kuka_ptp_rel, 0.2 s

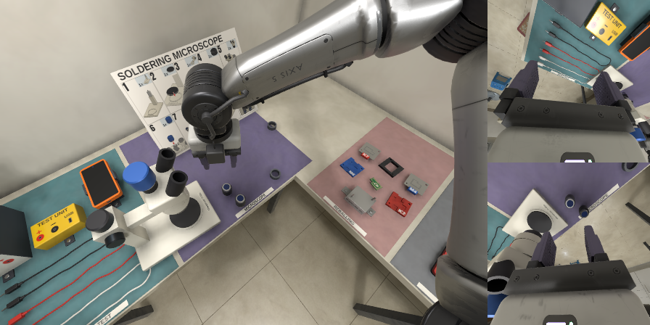R joints 129 22 -125 110 -59 64 90, 460 -76 208, 0 0 -100, -34 -94 0, 50. L joints 104 73 -86 101 97 -106 63, 460 459 254, 0 0 -100, 56 -83 0, 94. Torso joints 223. Base. Camera 222 -28 575, 48 -22 -85, -42 -91 0

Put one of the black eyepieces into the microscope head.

R: PTP_REL {A1 -4.81, A2 -0.57, A3 -1.65, A4 1.13, A5 -5.83, A6 -3.70, A7 -4.34}
